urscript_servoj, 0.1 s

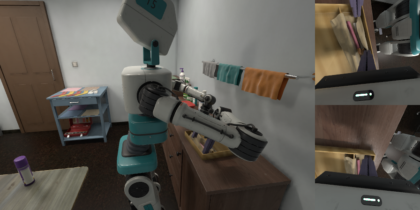R joints 69 33 -89 105 -96 79 -22, 357 -71 39, -20 16 -97, -98 -8 18, 1. L joints 70 31 -89 94 -81 85 -28, 350 80 51, -41 -17 -89, -91 3 41, 2. Torso joints 396. Base. Camera -10 -725 588, 14 93 -35, 99 -15 -2
servoj([1.2063, 0.5694, -1.5558, 1.8359, -1.6764, 1.3847, -0.3916]) # right
rq_move(252) # right
servoj([1.2234, 0.5413, -1.5451, 1.6459, -1.4165, 1.4780, -0.4974]) # left
rq_move(252) # left
set_torso([0.396])
set_base([0.000, 0.000, 0.0000])

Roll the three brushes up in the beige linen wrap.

servoj([1.2137, 0.5860, -1.5471, 1.8678, -1.6758, 1.3852, -0.3790]) # right
rq_move(254) # right
servoj([1.2345, 0.5757, -1.5440, 1.7246, -1.4542, 1.4488, -0.4462]) # left
rq_move(255) # left
